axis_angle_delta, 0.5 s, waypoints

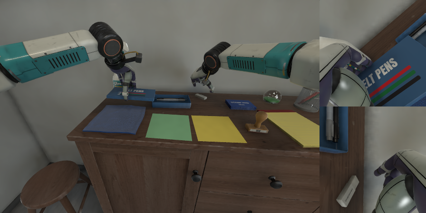R 851 -144 63, 40 -42 -82, 72 69 0, 53, tips 15 -2 122, 16 96 121, 6 37 87, -9 31 78, -18 32 70. L 704 177 88, 0 0 -100, -100 0 0, 90, tips 16 6 123, 21 -100 120, 4 -98 123, -13 -98 120, -28 -93 102. Camera 208 9 299, 87 8 -48, 9 -100 0

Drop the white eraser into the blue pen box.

right position: 1.1 0.0 -2.5; rotation: 0.10 -0.84 -0.53 0.2; gripper: 4.8; thumb: 0.0 0.1 0.0; index: -0.1 -0.1 0.0; middle: 0.0 0.0 -0.1; ring: 0.0 0.0 -0.1; little: 0.1 0.0 0.0
left position: 0.0 0.0 0.0; gripper: 7.5; thumb: -0.1 -2.5 0.1; index: 0.0 0.8 0.2; middle: 0.1 1.1 0.1; ring: 0.1 0.2 0.0; little: 0.0 -0.1 0.0
